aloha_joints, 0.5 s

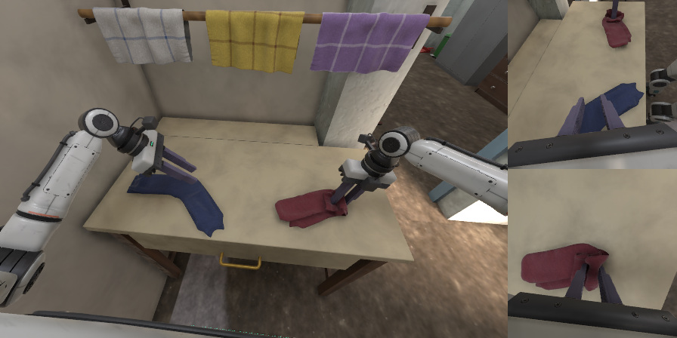R joints 63 45 -75 84 81 -78 -146, 507 -238 803, 0 18 -98, 3 -98 -18, 28. L joints 28 38 -13 94 72 -92 -51, 509 241 880, 19 -53 -83, -94 -33 0, 38. Torso joints 374. Base. Head 6 49. Camera 147 8 1340, 66 7 -75, 10 -100 0
[0.490, 0.671, -0.223, 1.645, 1.256, -1.605, -0.882, 0.30, 1.101, 0.790, -1.307, 1.458, 1.406, -1.355, -2.555, 0.22, 0.374, 0.000, 0.000, 0.000, 0.099, 0.850]

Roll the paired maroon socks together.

[0.492, 0.671, -0.224, 1.643, 1.255, -1.606, -0.882, 0.30, 1.100, 0.767, -1.312, 1.456, 1.395, -1.358, -2.532, 0.05, 0.373, 0.000, 0.000, 0.000, 0.099, 0.849]
